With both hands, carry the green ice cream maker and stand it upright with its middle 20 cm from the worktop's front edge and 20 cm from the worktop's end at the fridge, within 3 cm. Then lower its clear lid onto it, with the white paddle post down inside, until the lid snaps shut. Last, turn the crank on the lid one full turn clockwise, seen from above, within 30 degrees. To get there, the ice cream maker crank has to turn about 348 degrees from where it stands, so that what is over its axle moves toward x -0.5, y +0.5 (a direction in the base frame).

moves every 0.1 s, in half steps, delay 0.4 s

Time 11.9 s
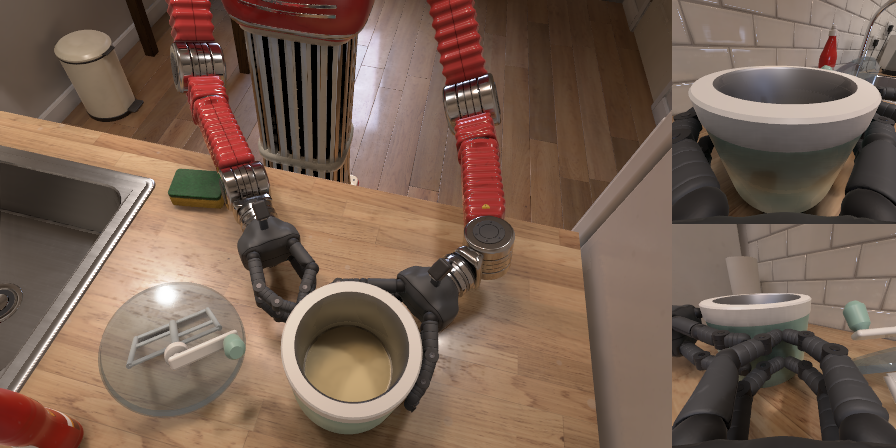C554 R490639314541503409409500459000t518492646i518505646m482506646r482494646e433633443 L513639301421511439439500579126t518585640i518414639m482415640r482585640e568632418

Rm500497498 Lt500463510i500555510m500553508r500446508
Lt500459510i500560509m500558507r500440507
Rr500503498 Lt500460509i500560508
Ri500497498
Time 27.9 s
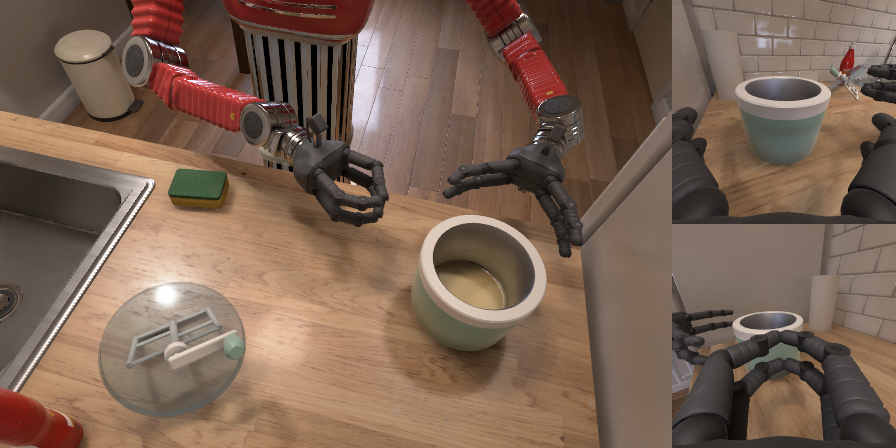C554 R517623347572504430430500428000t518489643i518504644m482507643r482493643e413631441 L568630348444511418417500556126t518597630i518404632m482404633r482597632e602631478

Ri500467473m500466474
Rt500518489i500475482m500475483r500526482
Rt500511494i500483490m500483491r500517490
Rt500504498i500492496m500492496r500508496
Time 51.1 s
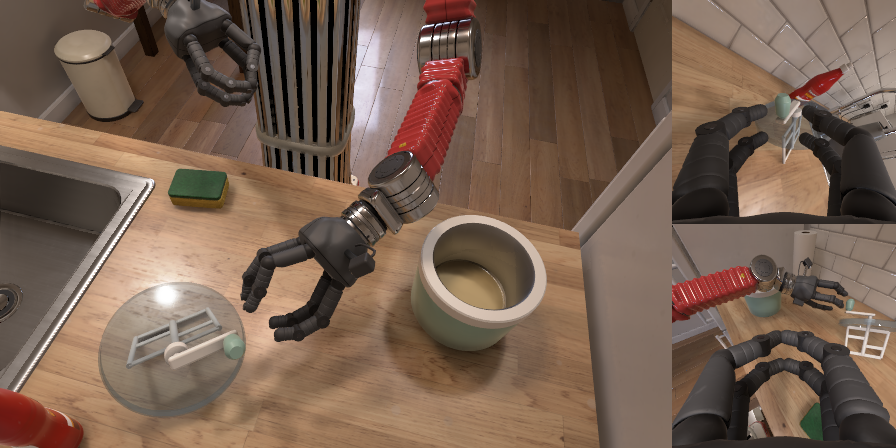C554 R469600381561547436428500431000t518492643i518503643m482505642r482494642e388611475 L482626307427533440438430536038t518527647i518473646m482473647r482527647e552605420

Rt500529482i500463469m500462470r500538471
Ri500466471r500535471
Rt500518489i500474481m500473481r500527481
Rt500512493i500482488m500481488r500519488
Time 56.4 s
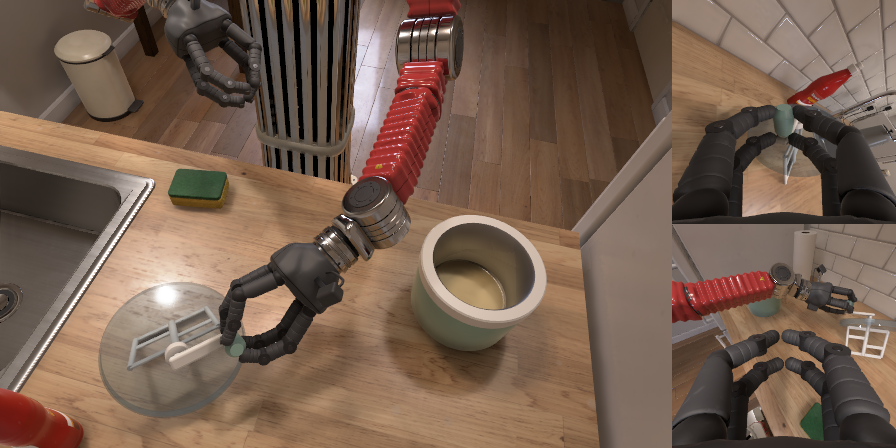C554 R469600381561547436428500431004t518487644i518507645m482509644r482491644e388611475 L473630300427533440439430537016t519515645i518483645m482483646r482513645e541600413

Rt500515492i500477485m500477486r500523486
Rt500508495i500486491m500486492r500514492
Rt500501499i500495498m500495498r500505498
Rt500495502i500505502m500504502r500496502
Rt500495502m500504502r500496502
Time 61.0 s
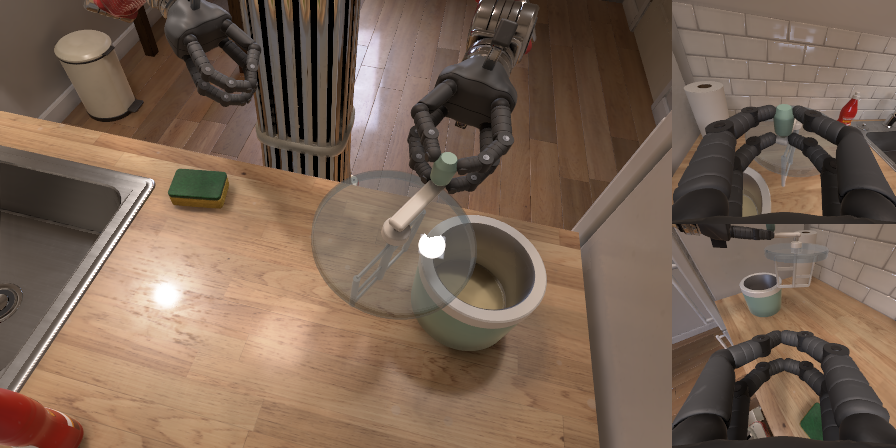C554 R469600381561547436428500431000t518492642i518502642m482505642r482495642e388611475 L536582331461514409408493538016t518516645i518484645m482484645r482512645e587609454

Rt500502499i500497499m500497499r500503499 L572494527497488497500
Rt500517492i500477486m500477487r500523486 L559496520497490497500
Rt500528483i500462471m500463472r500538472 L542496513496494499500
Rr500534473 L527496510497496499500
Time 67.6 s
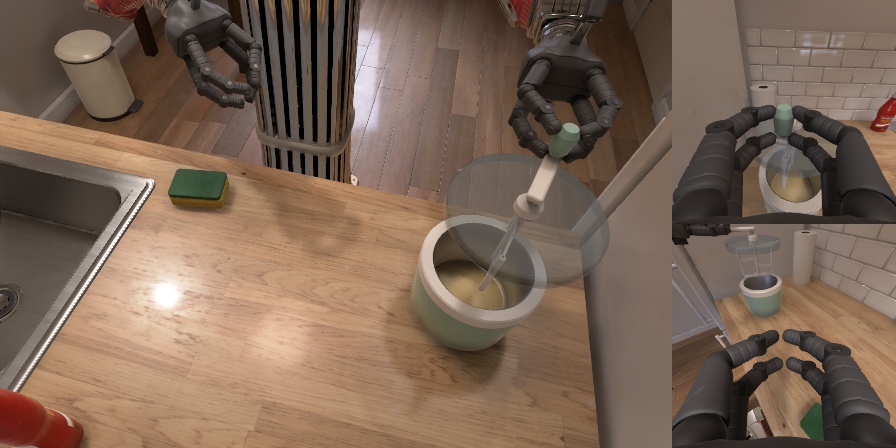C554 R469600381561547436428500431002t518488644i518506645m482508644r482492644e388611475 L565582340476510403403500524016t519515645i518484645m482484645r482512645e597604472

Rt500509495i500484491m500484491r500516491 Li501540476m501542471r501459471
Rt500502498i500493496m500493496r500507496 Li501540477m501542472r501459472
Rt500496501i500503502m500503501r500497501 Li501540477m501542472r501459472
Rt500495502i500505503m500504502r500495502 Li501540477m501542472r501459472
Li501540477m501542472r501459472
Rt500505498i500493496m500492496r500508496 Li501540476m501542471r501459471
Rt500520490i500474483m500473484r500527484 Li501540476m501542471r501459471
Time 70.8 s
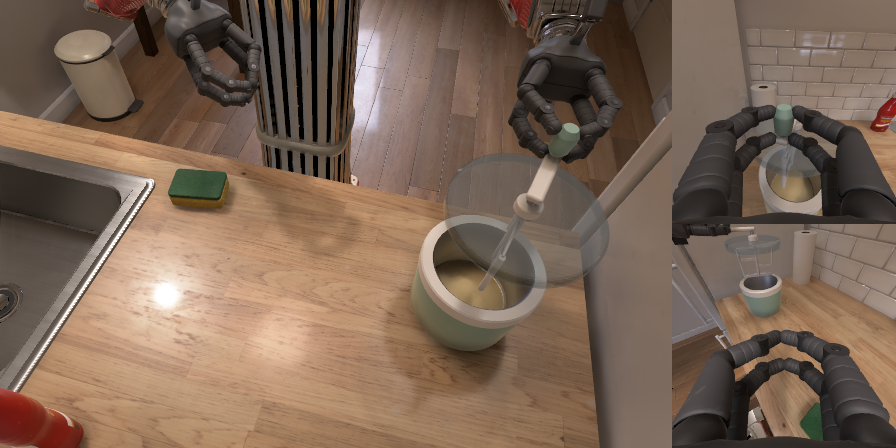C554 R469600381561547436428500431000t518493642i518502642m482505642r482495642e388611475 L565582340476510403403500524016t519515645i518484645m482484645r482512645e597604472

Rt500496501i500503502m500503502r500497502 Lt499468479i502540476m502542471r502459472
Rt500495501i500505502m500504502r500495502 Li502540476m502542471r502459472
Ri500505502 Li502540476m502542471r502459472
Rt500505498i500493497m500492496r500508496 Li502540476m502542471r502459472
Rt500520491i500474484m500474484r500527484 Li502540476m502542471r502459472
Rt500530482i500461469m500461470r500539470 Li502540476m502542471r502459472
Rt500524486i500468475m500467476r500533476 Li502540476m502542471r502459472
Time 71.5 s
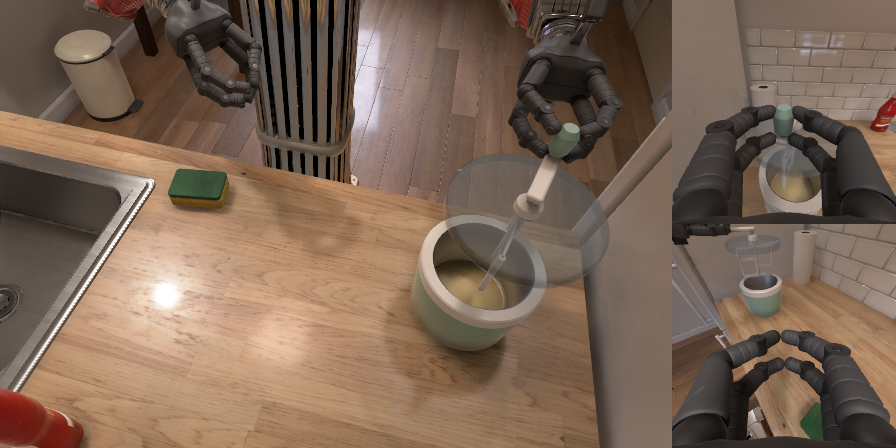C554 R469600381561547436428500431003t518488644i518506644m482509644r482491644e388611475 L565582340476510403403500524016t518515645i518484645m482484645r482512645e597604472

Rt500516491i500476483m500475484r500525484 Li502540476m502542471r502459472
Rt500509495i500484490m500484491r500516491 L499498503i502540476m502542471r502459472
Rt500502499i500493497m500493497r500507497 L495502504i502540476m502542471r502459472
Rt500495502i500503502m500503502r500497502 L492510507496500501500i502540476m502542471r502459472
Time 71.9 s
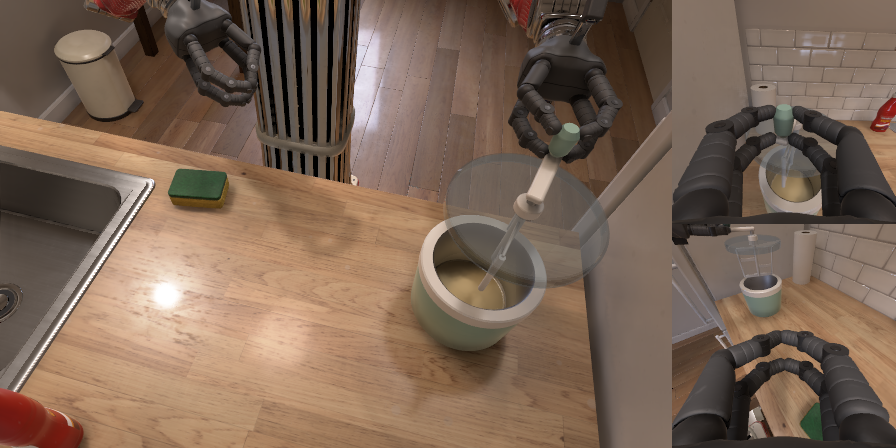C554 R469600381561547436428500431000t518493642i518503643m482505642r482495642e388611475 L565582340476510403403500524016t518515645i518484645m482484645r482512645e597604472

Rt500495501i500505502m500504502r500495502 L491526509494500500500i502540476m502542471r502459472
Rt500496501 L489546512493500498500i502540476m502542471r502459472
Rt500506497i500492496m500492496r500508496 L493562511491500497500i502540476m502542471r502459472
Rt500520490i500474483m500473484r500527484 L494570508491500497500i502540476m502542471r502459472e477514531
Rt500530482i500461469m500461470r500539470 L496574508491500497500i502540476m502542471r502459472e481510525
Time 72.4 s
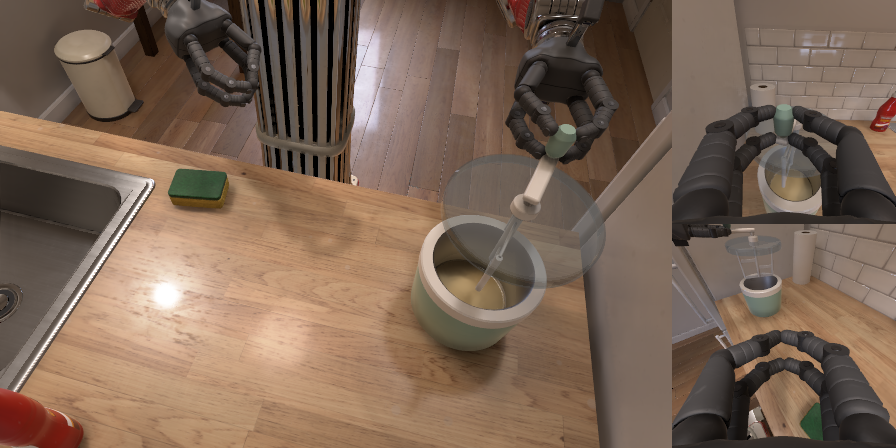C554 R469600381561547436428500431000t518490644i518504644m482507644r482493644e388611475 L564583341476509403403500524016t518515645i518484645m482484645r482512645e595606474

Rt500524485i500468475m500467475r500533475 L498564507491500497500i502540476m502542471r502459472e489506518
Rt500516490i500476483m500475483r500525483 L500556506i502540476m502542471r502459472e497502511
Rt500509495i500484491m500484491r500516491 L499544504497500499500i502540476m502542471r502459472e501500504
Rt500502499i500493497m500493497r500507497 L500532500i502540476m502542471r502459472e504498501
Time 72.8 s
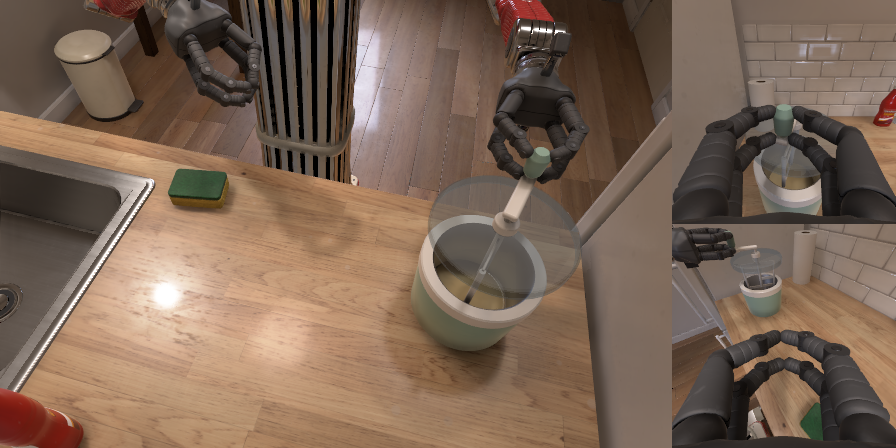C554 R469600381561547436428500431000t518492642i518502643m482505643r482495642e388611475 L562597343476504403403503524016t518515645i518484645m482484645r482512645e591608480

Rt500496501i500503502m500503501r500497501 L502522499i502540476m502542471r502459472
Rt500495502i500505503m500504502r500496502 L501514497501500502500i502540476m502542471r502459472
Rt500496501i500505502 L503510495503500503500i502540476m501542471r502459472
Rt500505498i500493496m500493496r500507496 L503506495506500504500i502540476m501542471r502459472
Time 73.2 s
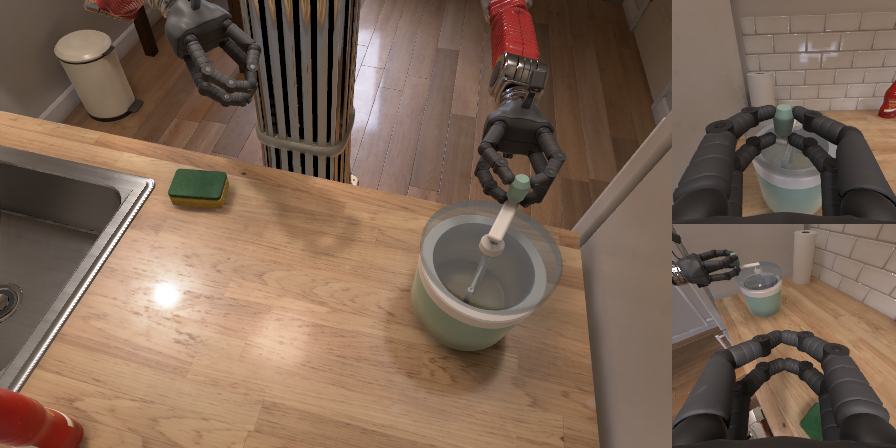C554 R469600381561547436428500431000t518492642i518503643m482505643r482495642e388611475 L562608344476501403403506524016t518515645i518484645m482484645r482512645e591608482

Rt500520490i500474483m500475484r500525484 L503502495508500504500i502540476m501542471r502459472
Rt500530481i500461468m500462469r500538469 L501502497508500504500i502540476m501542471r501459472
Rt500524485i500468475m500468476r500532476 L501502497506500504500i502540476m501542471r501459472
Rt500516491i500476484m500476485r500524485 L502502499505500503500i502540476m501542471r501459472
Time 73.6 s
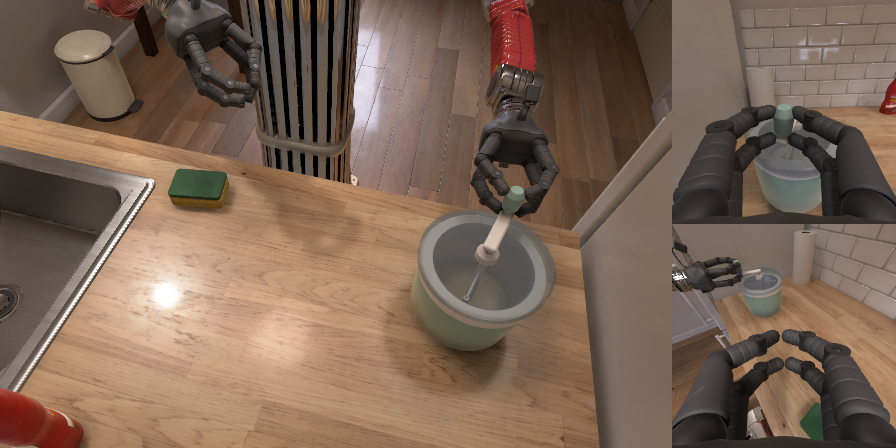C554 R469600381561547436428500431003t518487644i518507645m482509644r482491644e388611475 L562612343476503403403504524016t518515645i518484645m482484645r482512645e591608481

Rt500509495i500484491m500484492r500515492 L502502499505500503500i502540476m501542471r501459472
Rt500503499i500494497m500494498r500506498 L500502500i502540476m501542471r501459472
Rt500496501i500503502m500503502r500496502 Li502540476m501542471r501459472
Rt500495502i500505503m500505502r500495503 Li502540476m501543471r501459472
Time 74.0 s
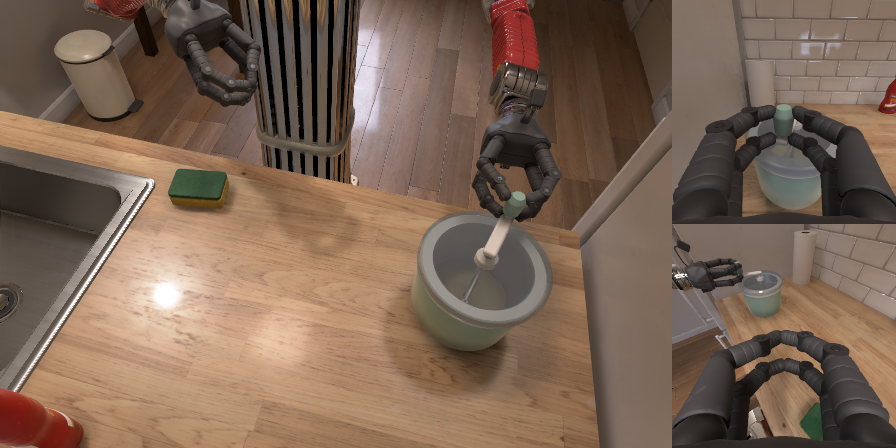C554 R469600381561547436428500431000t518493642i518502642m482505642r482496641e388611475 L563612342476507403403500524016t518515645i518484645m482484645r482512645e591608480

Rt500496501r500496502 Li502540476m501543471r501459472
Rt500507497i500491495m500490495r500510495 Li502540476m501543471r501459472
Rt500521489i500472481m500472482r500528482 Li502540476m501543471r501459472
Rt500530481i500461467m500460469r500539469 Li502540476m501543471r501459472
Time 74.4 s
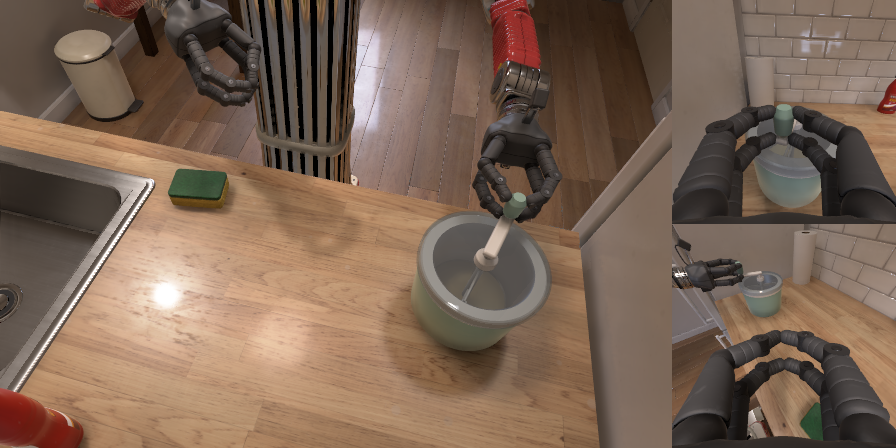C554 R469600381561547436428500431000t518490643i518504644m482507643r482493643e388611475 L563613342476508403403499524016t518515645i518484645m482484645r482512645e591608480

Rt500522487i500470477m500468478r500532478 Li502540477m501543471r501459472
Rt500515492i500477485m500477486r500523486 Li501540477m501543471r501459472
Rt500508496i500486492m500486493r500515493 Li501540476m501543471r501459472
Rt500501499i500495498m500495498r500505498 Li501540476m501543471r501459472
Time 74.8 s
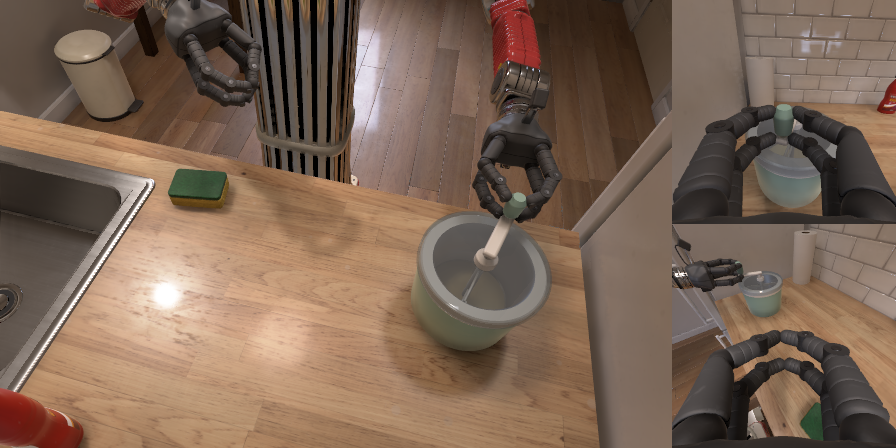C554 R469600381561547436428500431000t518492642i518502643m482505642r482495642e388611475 L563613342476508403403499524016t518515645i518484645m482484645r482512645e591608480

Rt500495502i500505503m500505503r500496503 Li501540476m501543471r501459472
Rt500495502r500496502 Li501540477m501543471r501459472
Li501540477m501543471r501459472
Rt500506498i500492496m500491496r500509496 Li501540476m501543471r501459472
Rt500520489i500473482m500473483r500527483 Lt500467479i501540476m501543471r501459472
Rt500530481i500461468m500460469r500539469 Li501540476m501543471r501459472
Rt500524485i500468475m500466475r500533475 Li501540477m501543471r501459472
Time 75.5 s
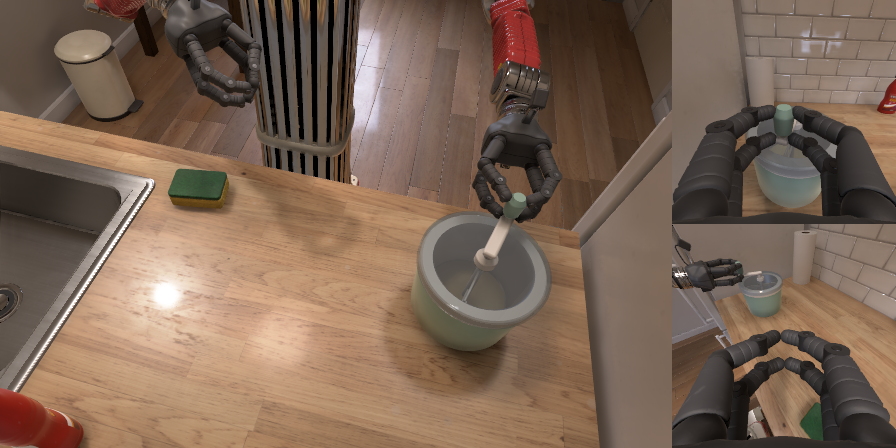C554 R469600381561547436428500431002t518488644i518506645m482509645r482492644e388611475 L563613342476508403403499524016t518515645i518484645m482484645r482512645e591608480

Rt500517491i500476484m500475484r500525484 Li501540477m501543471r501459472
Rt500510495i500485491m500484491r500516491 Li501540476m501543471r501459472
Rt500503498i500494497m500493496r500507496 Li501540476m501543471r501459472
Rt500496501i500504502m500503501r500497501 Li501540476m501543471r501459472
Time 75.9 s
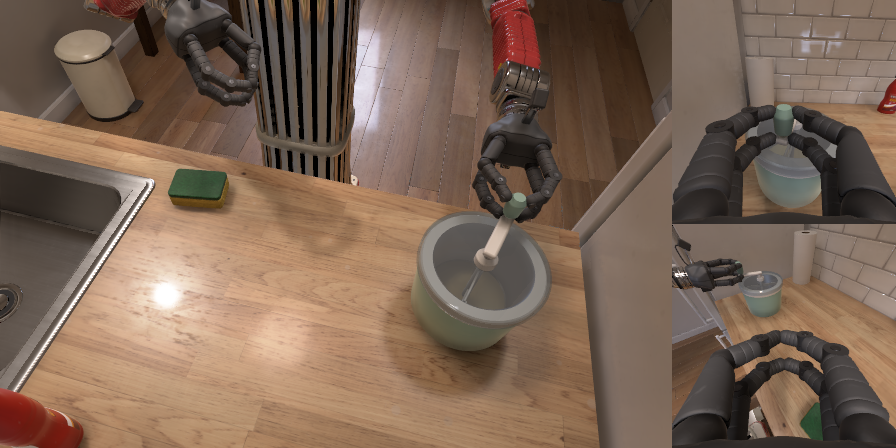C554 R469600381561547436428500431000t518492643i518502643m482505643r482495642e388611475 L563613342476508403403500524016t519515645i518484645m482484645r482512645e591608480

Rt500495502i500505503m500504502r500496502 Li501540477m501543471r501459472
Rr500496502 Li502540477m501543471r501459472
Rt500506498i500492497m500493497r500507497 Li502540476m501543471r501459472
Rt500520490i500473483m500474484r500525484 Li502540476m501543471r501459472
Rt500530481i500461467m500462469r500538469 Li502540477m501543471r501459473
Rt500524485i500468474m500467475r500532476 Li502540477m501543471r501459473
Rt500517490i500476483m500476484r500524485 Li502540477m501543471r501459473
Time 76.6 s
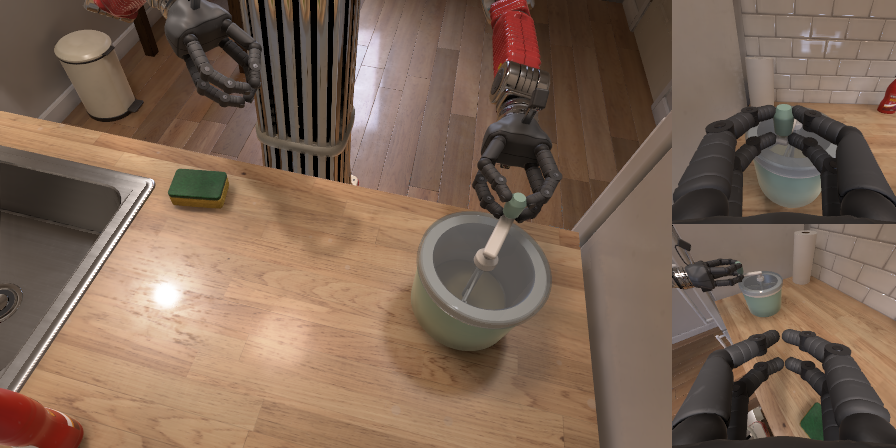C554 R469600381561547436428500431003t518487645i518507645m482509644r482491644e388611475 L563613342476508403403500524016t519515645i518484645m482484645r482512645e591608480

Rt500510494i500484490m500485491r500515491 Li502540477m501543471r502459473
Rt500503498i500494496m500494497r500506497 Li502540477m501543471r502459473
Rt500496501i500503502m500504502r500497502 Li502540477m502543471r502459473
Rt500495502i500505503m500505503r500495503 Lt499473485i501533483m501536479r501466480
Ri500505502m500504502 Lt500489495i501514495m501515494r501486494
Rt500503499i500496498m500495498r500505498 Lt500501500i500500501m500500501r500500501
Rt500518491i500476485m500476486r500524486 Lr500501500
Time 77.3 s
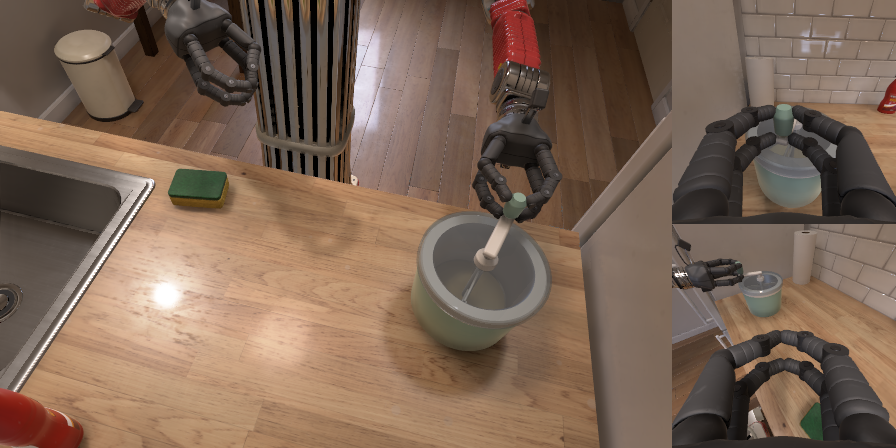C554 R469600381561547436428500431000t518491643i518503643m482506642r482494642e388611475 L563613342476508403403500524016t519515645i518484645m482484645r482512645e591608480

Rt500529483i500463471m500462472r500538472 Li500499500m500499500
Rt500525484 Lt500500499r500500499
Rt500518489i500474481m500473482r500526482 Lt500501499i500498499m500499499r500501499
Rt500511494i500483490m500482490r500518490 Lt500505500i500495500m500495499r500507500
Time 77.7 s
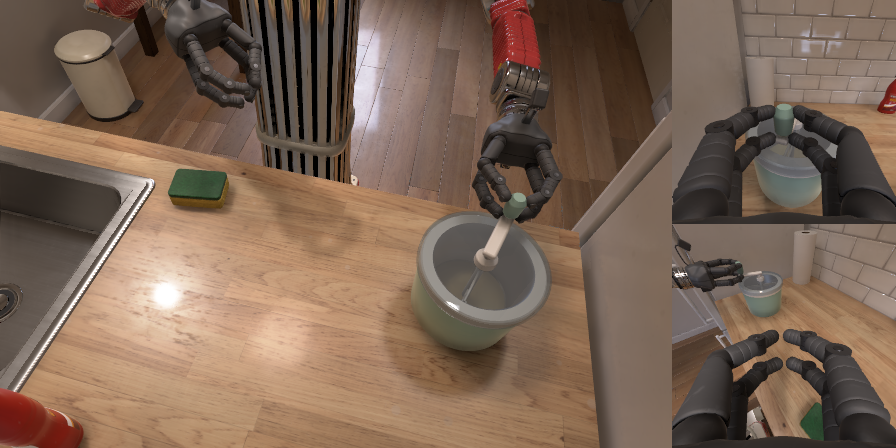C554 R469600381561547436428500431000t518489644i518505644m482507643r482493643e388611475 L563613342476508403403499524019t519517646i518482646m482482646r482514646e591608480

Rt500504498i500492496m500491496r500509496 Lt500507501i500493500m500494500r500511500
Rt500497501i500501501m500501501r500499501 Lt499507502i500494501r500509501
Rt500495502i500505503m500504502r500495502 Lt500503501i500498501m500498501r500505501
hold
